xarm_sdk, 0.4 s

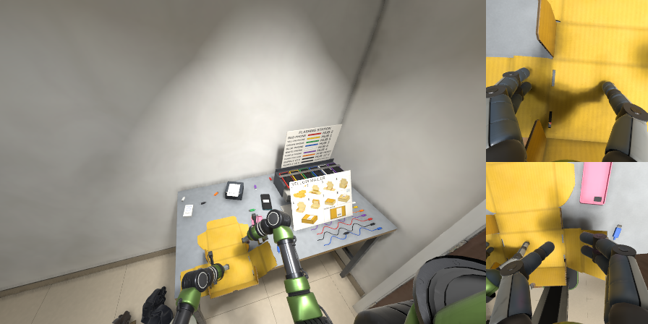R 537 -168 970, 25 4 -97, 4 -100 -3, 39, tips 0 -28 146, 12 27 147, -12 29 147. L 505 38 841, 48 6 -87, 3 -100 -5, 111, tips 0 65 145, 12 -63 146, -12 -63 147. Base. Head -13 37. Camera 114 -19 1776, 78 -18 -60, -22 -98 0
right.set_servo_cartesian([536.8, -168.4, 970.4, -178.3, -14.7, 2.1])
right.set_gripper_position(264)
right.move_thumb(0.0, -28.2, 145.9)
right.move_index(11.5, 27.3, 146.5)
right.move_middle(-11.5, 28.8, 147.0)
left.set_servo_cartesian([505.5, 38.4, 841.1, -177.0, -28.9, 0.3])
left.set_gripper_position(745)
left.move_thumb(0.0, 64.5, 145.4)
left.move_index(11.5, -63.0, 146.5)
left.move_middle(-11.5, -63.1, 146.5)
base.move(0.0, 0.0, 0.0)
head.move(-12.8, 36.8)

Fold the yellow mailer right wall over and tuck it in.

right.set_servo_cartesian([587.7, -151.3, 934.3, -179.4, 4.4, 2.0])
right.set_gripper_position(112)
right.move_thumb(0.0, -18.8, 143.1)
right.move_index(11.5, 20.9, 145.2)
right.move_middle(-11.5, 21.2, 145.1)
left.set_servo_cartesian([505.9, 40.3, 832.3, -175.5, -28.6, 0.0])
left.set_gripper_position(646)
left.move_thumb(0.0, 59.7, 146.5)
left.move_index(11.5, -63.0, 146.6)
left.move_middle(-11.5, -57.0, 148.4)
base.move(0.0, 0.1, 0.0)
